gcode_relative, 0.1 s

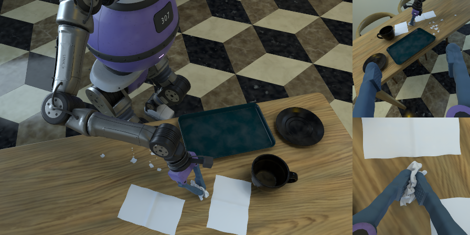R 588 -454 26, 53 2 -85, 3 -100 0, 2. L 410 119 302, 26 -90 -35, -96 -28 -1, 100. Camera 734 -800 892, -32 49 -81, 84 54 0

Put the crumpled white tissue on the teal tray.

T1 G91 G1 X0.0 Y-0.4 Z11.9 A0.0 B0.0 C2.0 S0.5
